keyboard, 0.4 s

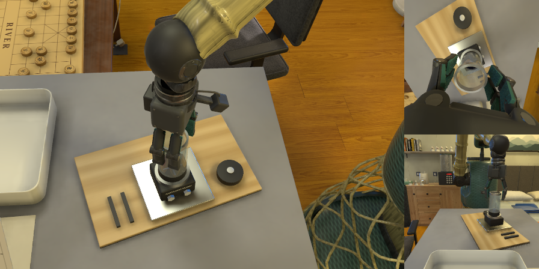R -9 641 434, 0 100 1, -31 1 -95, 68. Camera 813, 5 81 58, 100 -7 0

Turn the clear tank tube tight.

> a1 q47
